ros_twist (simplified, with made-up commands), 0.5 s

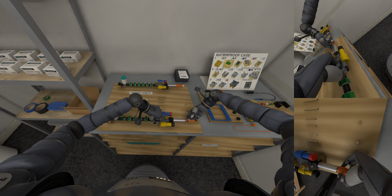R 432 -251 51, -69 65 -31, 41 0 -91, 8, tips 15 32 124, 15 65 125, 6 45 63, -10 43 56, -22 41 51. L 418 -41 61, 4 -2 -100, 0 100 -2, 0, tips 35 -65 102, 21 -42 64, 5 -40 64, -10 -37 59, -22 -37 55. Base. Head 2 50. Camera 125 4 630, 64 2 -77, 3 -100 0

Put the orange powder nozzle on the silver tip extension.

right_twist: {linear: {x: 0.013, y: -0.012, z: 0.006}, angular: {x: 0.00, y: 0.00, z: 0.00}}
right_gripper: {position: 0.015}
right_thumb: {thumb_x: -0.004, thumb_y: -0.027, thumb_z: 0.005}
right_index: {index_x: -0.004, index_y: 0.029, index_z: 0.006}
right_middle: {middle_x: 0.000, middle_y: 0.000, middle_z: 0.000}
right_ring: {ring_x: 0.000, ring_y: 0.000, ring_z: 0.000}
right_little: {little_x: 0.000, little_y: 0.000, little_z: 0.000}
left_twist: {linear: {x: 0.000, y: 0.000, z: 0.000}, angular: {x: 0.00, y: 0.00, z: 0.00}}
left_gripper: {position: 0.000}
left_thumb: {thumb_x: 0.000, thumb_y: 0.000, thumb_z: 0.000}
left_index: {index_x: 0.000, index_y: 0.000, index_z: 0.000}
left_middle: {middle_x: 0.000, middle_y: 0.000, middle_z: 0.000}
left_ring: {ring_x: 0.000, ring_y: 0.000, ring_z: 0.000}
left_little: {little_x: 0.000, little_y: 0.000, little_z: 0.000}
cmd_vel: {linear: {x: 0.000, y: 0.000}, angular: {z: 0.000}}
head: {pan: 0.00, tilt: 0.00}
